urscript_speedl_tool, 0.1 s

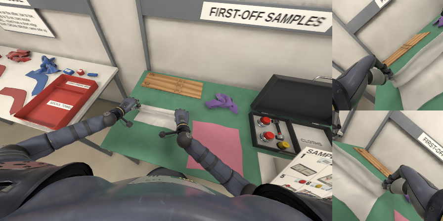R 68 604 350, 0 86 51, 0 -51 86, 0, tips 16 45 125, 25 47 125, 6 50 127, -10 43 56, -22 42 51. L -181 602 422, 23 86 45, -40 51 -76, 0, tips 16 -45 124, 24 -49 125, 7 -48 124, -10 -43 56, -22 -42 51. Base. Head 6 57. Camera 1547, 0 84 54, 100 0 0

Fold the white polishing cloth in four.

speedl(in_tool([0.024, -0.112, 0.028, -0.12, 0.00, 0.00]), a=5) # right
rq_move(255) # right
set_thumb([0.000, 0.000, 0.000]) # right
set_index([0.000, 0.000, 0.000]) # right
set_middle([0.000, 0.000, 0.000]) # right
set_ring([0.000, 0.000, 0.000]) # right
set_little([0.000, 0.000, 0.000]) # right
speedl(in_tool([0.016, 0.108, 0.029, 0.13, 0.02, -0.01]), a=5) # left
rq_move(255) # left
set_thumb([0.000, 0.000, 0.000]) # left
set_index([0.000, 0.000, 0.000]) # left
set_middle([0.000, 0.000, 0.000]) # left
set_ring([0.000, 0.000, 0.000]) # left
set_little([0.000, 0.000, 0.000]) # left
set_base([0.000, 0.000, 0.00])
set_head([0.00, 0.00])
